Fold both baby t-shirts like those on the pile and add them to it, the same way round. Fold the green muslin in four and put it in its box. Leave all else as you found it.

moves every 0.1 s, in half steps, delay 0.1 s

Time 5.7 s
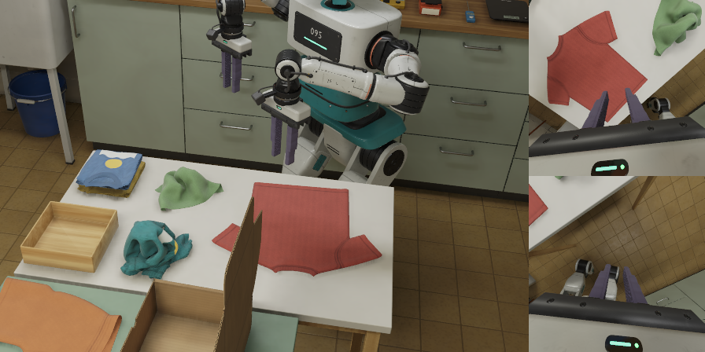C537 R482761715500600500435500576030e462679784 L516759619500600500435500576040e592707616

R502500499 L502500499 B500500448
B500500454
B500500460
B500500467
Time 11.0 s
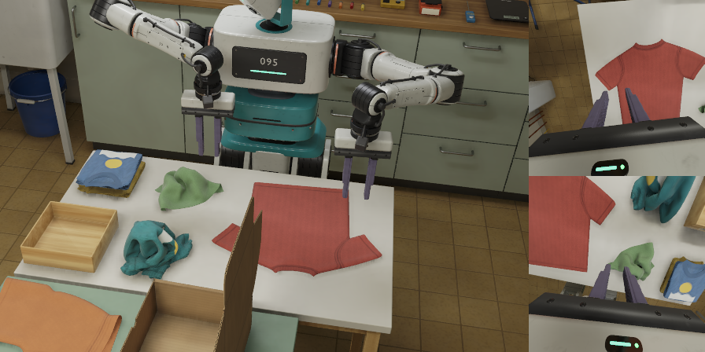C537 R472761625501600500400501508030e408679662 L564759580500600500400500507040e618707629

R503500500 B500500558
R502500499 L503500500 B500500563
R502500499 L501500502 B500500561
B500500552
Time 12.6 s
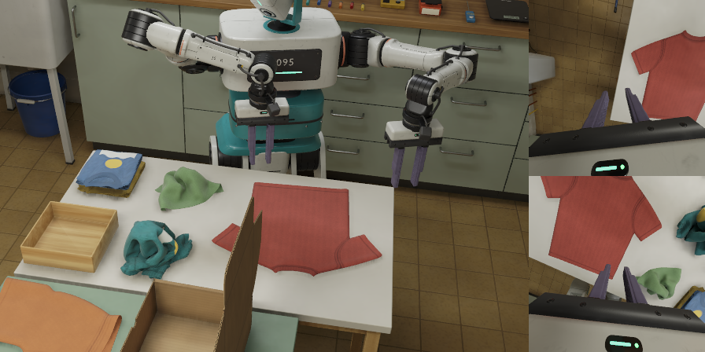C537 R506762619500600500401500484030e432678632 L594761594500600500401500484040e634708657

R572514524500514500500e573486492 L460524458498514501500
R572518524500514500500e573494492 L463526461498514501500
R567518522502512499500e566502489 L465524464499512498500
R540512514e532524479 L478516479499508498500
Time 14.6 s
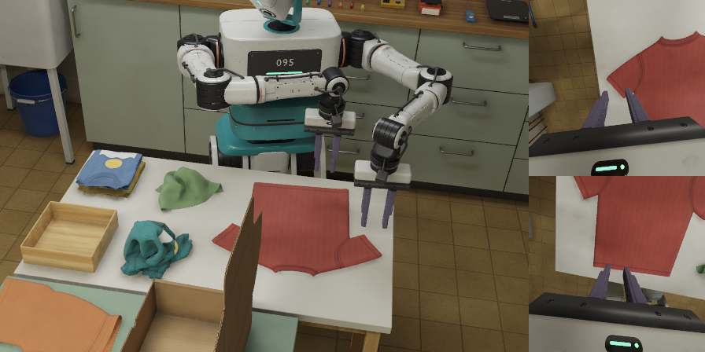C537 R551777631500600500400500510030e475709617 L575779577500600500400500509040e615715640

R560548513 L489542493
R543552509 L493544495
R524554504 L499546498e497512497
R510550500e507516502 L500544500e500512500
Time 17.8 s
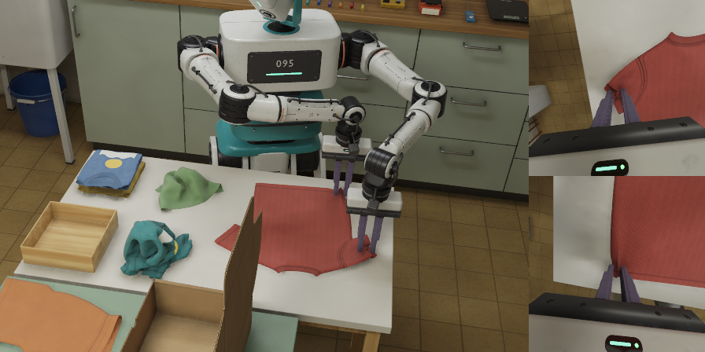C537 R562798634500600500400500510016e489720620 L573798575500600500400500509020e613724639

R493506501 L493504501
R494506499500500500497 L493504501500500500495
R494506499 L493506501
R494506499500500500497 L494506499500502500496
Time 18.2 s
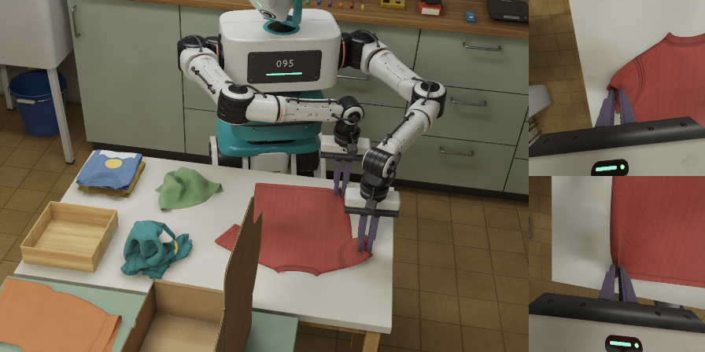C537 R561798634500600500400500510008e488720620 L572798576500600500400500509011e612724639

R493506501 L494506499
R493508501 L493506501
R494508499 L493506501
R493506498 L493506501
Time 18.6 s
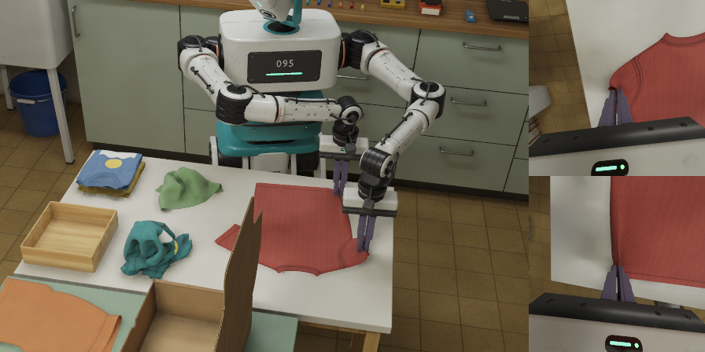C537 R561798634501600500400501510004e487720619 L571798576500600499400500510004e612724638

hold
hold
R497508500
R497506500 L498508501
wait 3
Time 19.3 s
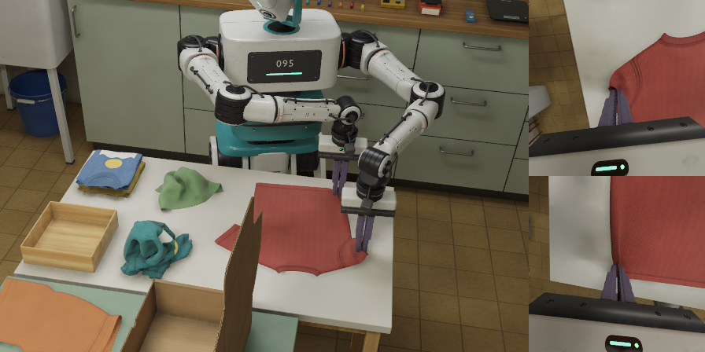C537 R560798634501600500400501510004e487720619 L570798576500600499400500510004e611724638

R497504500500500497500 L497502500
R497502500501498494500 L496494501499500498500
R497500500500498490500 L493484501499500496500
R497496500499500486500 L493474501498498494500
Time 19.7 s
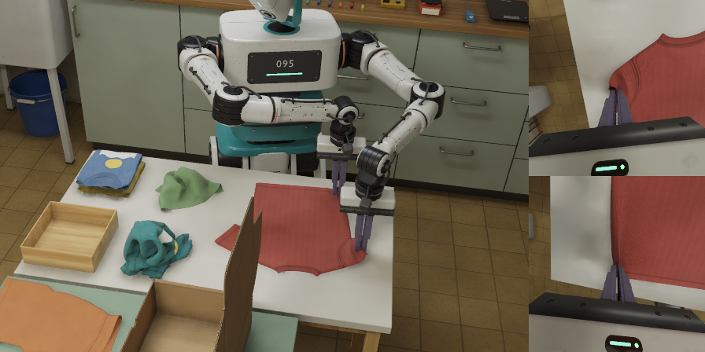C537 R560798634504600500400504509004e485720619 L569797576501600499400501510004e611724638

R497494500499500483500 L487470500498498494500
R497492500499500483500 L484472500496500495500
R496492501499500483500 L483472501496500493500
R496492501498500481500e457498489 L483474501495500491500e484474493
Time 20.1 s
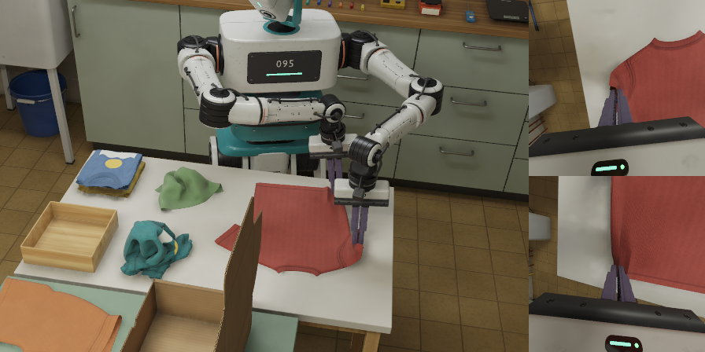C537 R559796634516599498402516509004e477721616 L567791576506600497401506509004e610721637

R496494501499500480500e453498490 L478476502495500491500
R496494501500500482500 L476476502495500491500
R494496499499500483500 L474484503495500491500
R494494499498500481500 L474484503495500491500
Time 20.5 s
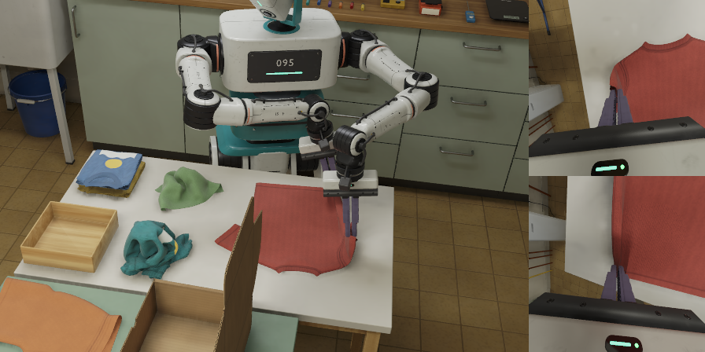C537 R558795634530595497405530509004e468721614 L562786576513599493401513508004e606716636

R496496501498500481500 L474488503494500489500
R496498501499500483500 L470492501494500489500
R496498501500500482500 L470496501495500491500
R494498499499500480500 L470496501495500491500
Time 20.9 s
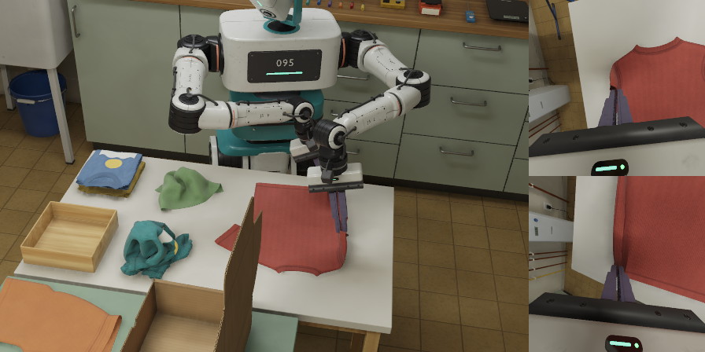C537 R557794634543590496410543508004e459724613 L556783577520597488403521508004e600714634

R494498499498500481500 L468496503494500489500
R494500499499500483500 L470498504494500489500
R494500499499500483500 L470502504495500491500
R496500501499500483500 L470504501497500490500
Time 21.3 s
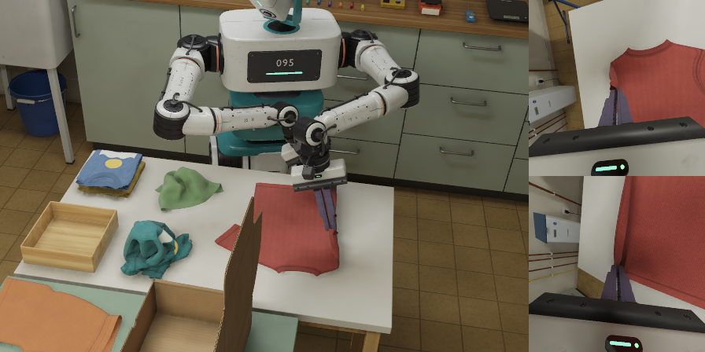C537 R556794634555583495417556508004e449728614 L549783578527595484404529506004e592713632

R496502501500500484500 L470508501497500490500
R494502499499500486500 L471512503497500490500
R496502501499500486500 L471516503495500491500
R496502501499500483500 L471516503495500491500e462502498
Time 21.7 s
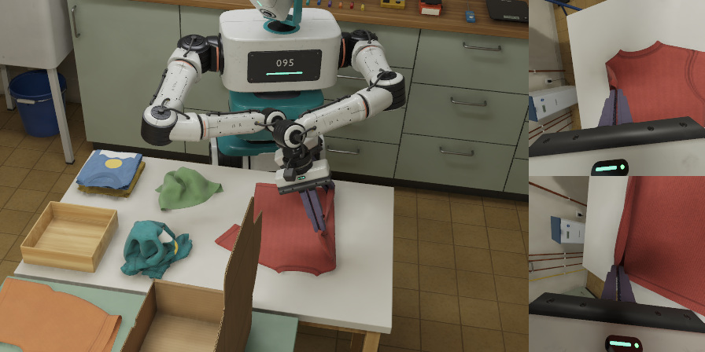C537 R555794634565576494424565507004e441734616 L542785578535592482407536505004e583714631

R494502499499500483500 L476516502495500491500e459500497
R494504499499500486500 L477516501496500493500
R496504501499500486500 L477520501496500493500
R497504503499500486500 L478522502498500491500
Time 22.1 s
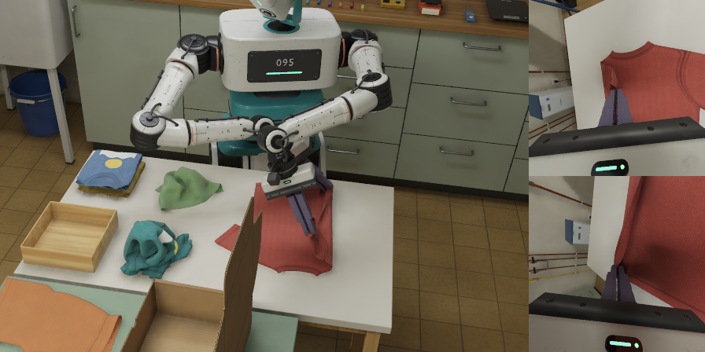C537 R554795634573568493433574506004e433740619 L537788579540589479409542504004e575715630

R497504500499500486500 L480524504498500491500
R497504500500500487500 L483522501496500493500
R497502500500500490500e482512512 L487518500496500495500
R497502500499500493500 L493514501497500497500
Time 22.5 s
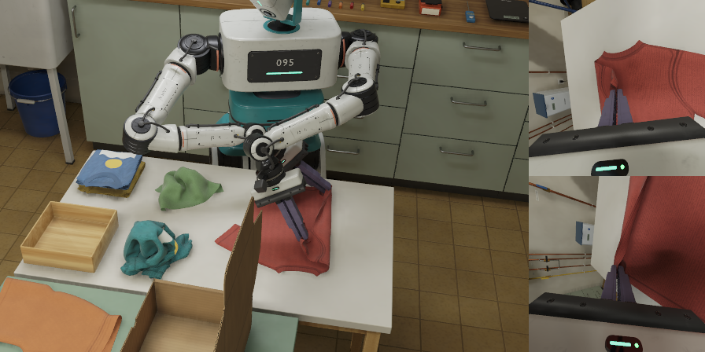C537 R553795634580560493440580505004e427746624 L533793579546586477412548503004e567719631

L497508500
R500502500 L497502500499502498500
hold
L500500500500500500500
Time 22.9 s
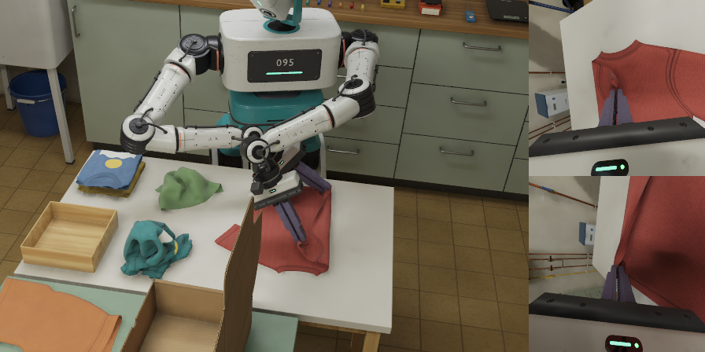C537 R553795634581558492442582505004e425747625 L532795579547585476413549503004e564720631

hold
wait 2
R500500500 L497498500501500502500
R500498500501500502505 L497498500502500506506
R500496500500500503500 L494496499505500509500
